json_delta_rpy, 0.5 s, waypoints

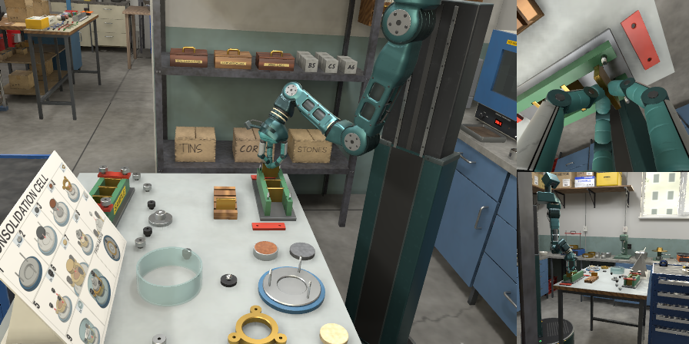R 176 -341 934, -3 -3 -100, -99 10 3, 1, tips 0 -5 151, 13 8 152, -6 3 151. Base. Camera 1155 612 1538, -63 -65 -42, -74 67 7

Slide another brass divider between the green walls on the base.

{"arm": {"position": {"x": 0.1, "y": 0.3, "z": -32.6}, "rotation": {"roll": -0.1, "pitch": 0.0, "yaw": 0.0}, "grip": 0.25, "thumb": {"thumb_x": 0.0, "thumb_y": 27.1, "thumb_z": -20.3}, "index": {"index_x": -36.9, "index_y": -21.1, "index_z": -32.5}, "middle": {"middle_x": 33.0, "middle_y": -19.4, "middle_z": -33.1}}}
